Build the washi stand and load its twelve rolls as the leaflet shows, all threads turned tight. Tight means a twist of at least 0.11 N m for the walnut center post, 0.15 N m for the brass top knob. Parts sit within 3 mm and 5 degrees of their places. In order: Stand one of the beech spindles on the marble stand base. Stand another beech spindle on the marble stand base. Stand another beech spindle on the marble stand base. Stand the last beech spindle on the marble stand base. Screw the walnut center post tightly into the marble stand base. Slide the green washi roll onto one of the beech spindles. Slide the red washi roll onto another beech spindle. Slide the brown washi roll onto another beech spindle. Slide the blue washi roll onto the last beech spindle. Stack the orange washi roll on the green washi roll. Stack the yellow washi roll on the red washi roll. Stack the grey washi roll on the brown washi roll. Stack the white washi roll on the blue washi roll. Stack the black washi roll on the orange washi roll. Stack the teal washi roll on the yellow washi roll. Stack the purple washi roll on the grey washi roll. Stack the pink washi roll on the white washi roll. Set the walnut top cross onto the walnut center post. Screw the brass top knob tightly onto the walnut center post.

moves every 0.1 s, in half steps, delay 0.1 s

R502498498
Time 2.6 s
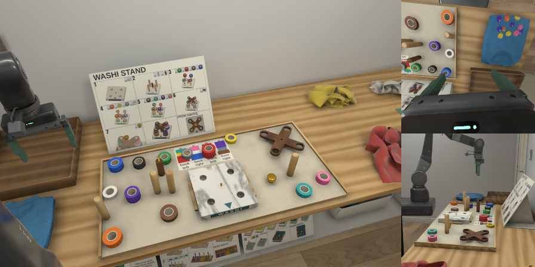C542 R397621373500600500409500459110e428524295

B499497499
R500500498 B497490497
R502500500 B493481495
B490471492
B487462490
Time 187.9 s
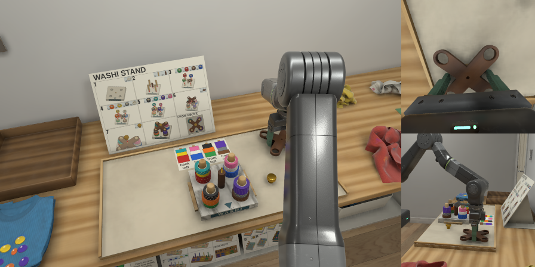C542 R568675432500600500403500475086e546563359

R498498499500500500500
hold
hold
hold
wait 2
R499482496500500500490
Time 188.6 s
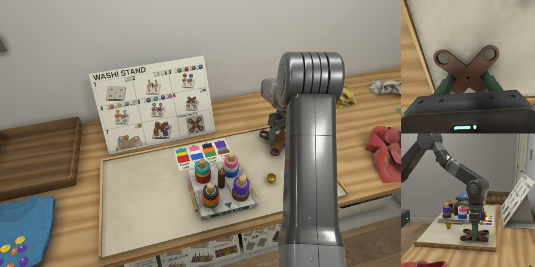C542 R568675432500600500403500475070e546563359

R494462493
R475440475
R451426455
R430424438
R416434425
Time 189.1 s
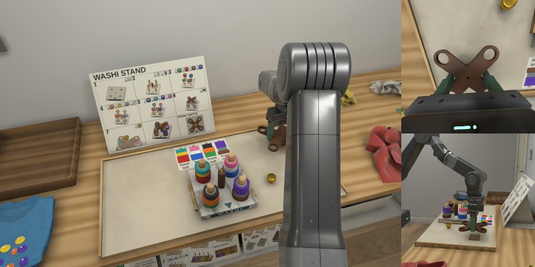C542 R561661425500600500403500475069e541550348

R409446418
R406452417
R406458415
R405462413
R403468412
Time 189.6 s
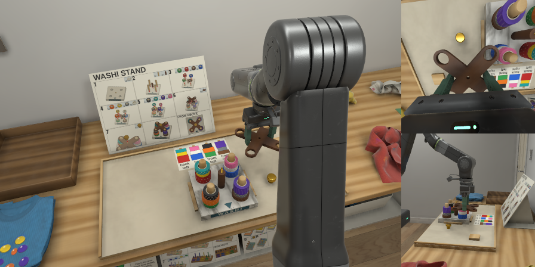C542 R536648403500600500403500475069e530534326

R403476412
R408486416
R419496426
R443508447
R467516469
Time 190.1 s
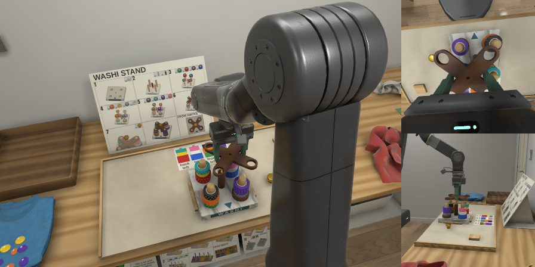C542 R512644382501600500403501475069e524528310

R487512489
hold
hold
hold
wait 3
R504498499
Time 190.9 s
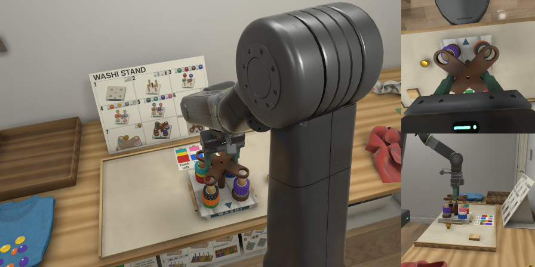C542 R509646380500600500403500475069e523528310

hold
hold
hold
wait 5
R499510498
R499522498
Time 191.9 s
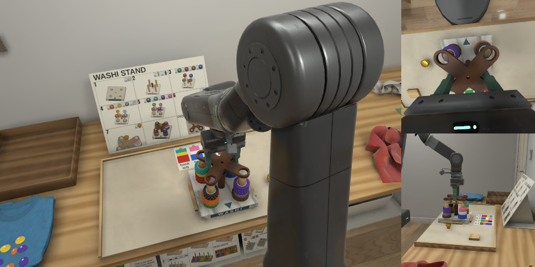C542 R510647380500600500403500475069e523528311

R499522498
R499516498
hold
hold
R502498499
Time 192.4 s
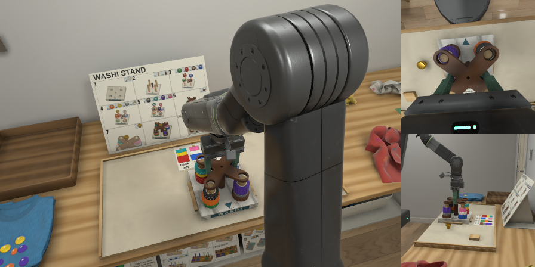C542 R509651380500600500403500475069e522529313

hold
R501500498
R499506498
R499514498
R499518498
R501518498
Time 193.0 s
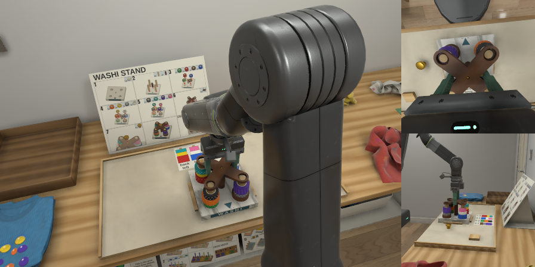C542 R509653380500600500403500475069e521530315

R501510498
hold
hold
R499502498500498500510
R499500498
R499486498
